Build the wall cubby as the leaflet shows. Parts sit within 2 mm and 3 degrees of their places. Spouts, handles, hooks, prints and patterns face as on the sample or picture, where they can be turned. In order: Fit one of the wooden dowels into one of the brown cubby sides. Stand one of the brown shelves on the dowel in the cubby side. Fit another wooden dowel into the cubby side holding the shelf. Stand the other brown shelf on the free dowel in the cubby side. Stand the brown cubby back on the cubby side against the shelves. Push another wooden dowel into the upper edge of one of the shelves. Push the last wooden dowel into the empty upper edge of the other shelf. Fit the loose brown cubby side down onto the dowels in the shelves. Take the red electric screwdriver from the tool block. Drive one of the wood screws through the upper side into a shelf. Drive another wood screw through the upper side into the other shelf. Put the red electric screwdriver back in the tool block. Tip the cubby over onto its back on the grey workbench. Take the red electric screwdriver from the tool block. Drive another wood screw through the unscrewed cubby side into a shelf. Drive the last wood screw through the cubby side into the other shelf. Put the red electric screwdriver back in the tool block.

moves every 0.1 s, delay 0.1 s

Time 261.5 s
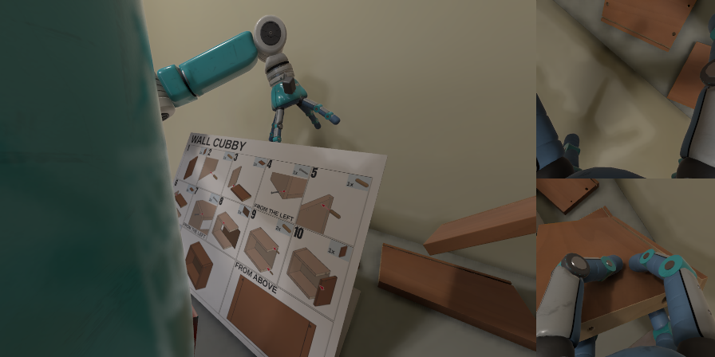C519 R592519299486569571591537482019t500487622i513500622m500520622r480500622e590511196 L515518374533594494433519428126t500583618i597500607m500417618r401500606e433495359 E560520

Rt501523484i468504476m503462469r535503474 L461519531500494505500
Rt501523484i468504476m503462469r535503474 L460518530500494505500
Rt501523484i468504476m503463469r535503473 L460518529500494505500
Rt501523484i469504477m504463470r535503474 L459519528500494505500
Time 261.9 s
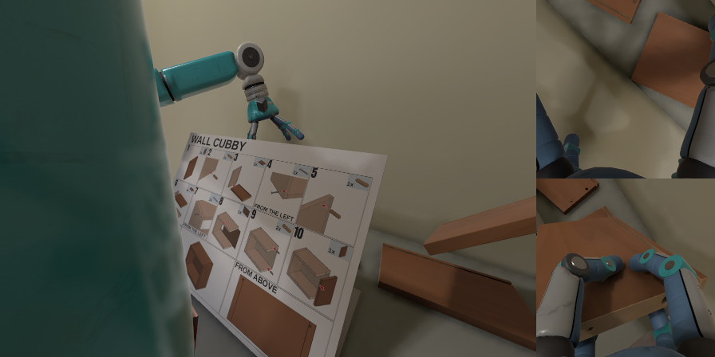C519 R592519299486569571591537482019t500487622i513500622m500520622r480500622e590511196 L496528389526597496439513422126t500583618i597500607m500417618r401500606e423494355 E560520

Rt501523484i469504477m504463470r535503474 L458518527500494505500
Rt501523484i468504476m504462469r535503474 L457518526500494506500
Rt501523484i468504476m504462469r535503474 L457518524500494506500
Rt501523484i468504476m504463469r535503474 L456518522500494505500
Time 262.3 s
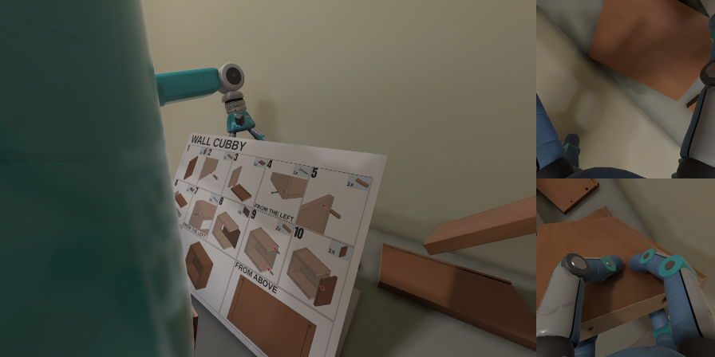C519 R592519299486569571591537482019t500487622i513500622m500520622r480500622e590511196 L478537400518598498445508417126t500583618i597500607m500417618r401500606e417494352 E560520

Rt501523484i469504477m504463470r535503474 L454518520500495505500
Rt501523484i469504477m504463470r535503474 L453518518500495505500
Rt501523484i468504477m504462469r535504474 L453518517500494505500
Rt501523484i468504476m504462469r535504474 L453518516500494505500
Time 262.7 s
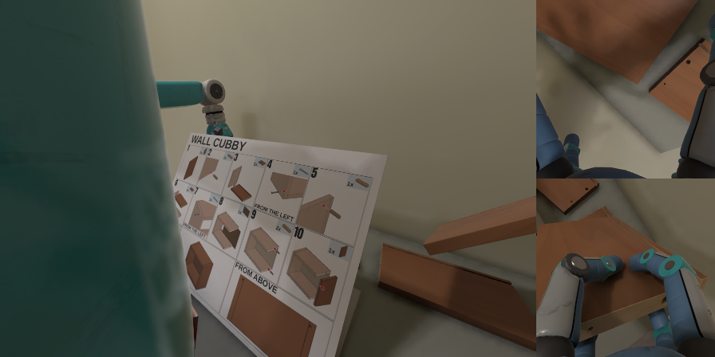C519 R592519299486569571591537482019t500487622i513500622m500520622r480500622e590511196 L457545409511599498452504412126t500583618i597500607m500417618r401500606e412494349 E560520

Rt501523484i468504476m504462469r535504474 L452517514500495505500
Rt501523484i469504477m504463470r535504474 L451517513500495505500
Rt501523484i469504477m504463470r535504474 L452517512500494505500
Rt501523484i469504477m504463469r535504474 L454517512501494505500
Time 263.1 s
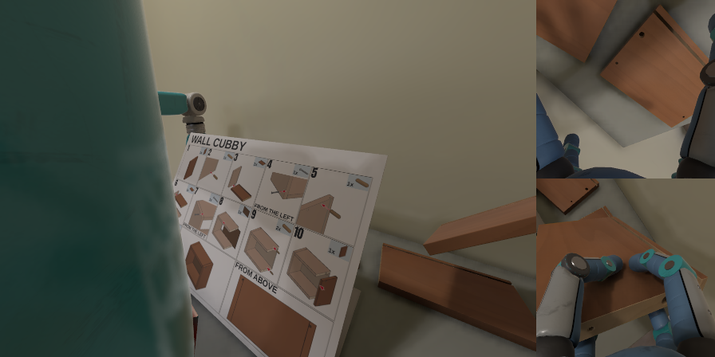C519 R592519299486569571591537482019t500487622i513500622m500520622r480500622e590511196 L437553415504600499459501409126t500583618i597500607m500417618r401500606e409495347 E560520

Rt501523484i468504476m504462469r535504474 L461514510500496504500
Rt501523484i468504476m504462469r535504474 L471510507500497503500
Rt501523484i469504477m504463469r535504474 L484504504
Rt501523484i469504478m504463470r535504474 L494501501
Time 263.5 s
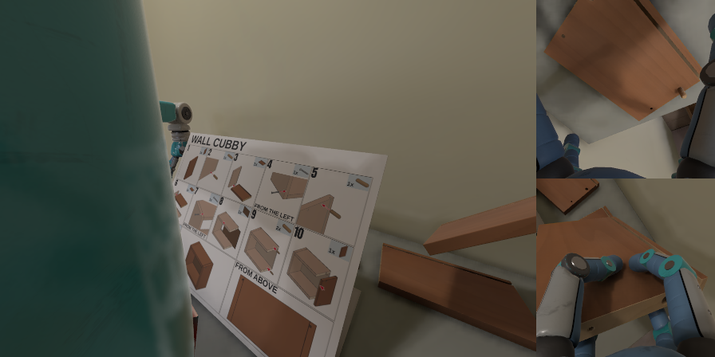C519 R592519299486569571591537482019t500487622i513500622m500520622r480500622e590511196 L426557417501600499463500407126t500583618i597500607m500417618r401500606e410496347 E560520

Rt501523484i469504477m504463469r535504474 L499499500
Rt501523484i468504476m504462469r535504474
Rt501523484i468504476m504462469r535504474
Rt501523484i469504477m504463469r535504474
Rt501523484i469504478m504463470r535504474
Rt501523484i469504477m504463469r534504474 L500498500
Rt501523484i468504477m504462469r534504474
Rt501523484i468504477m504462469r534504474
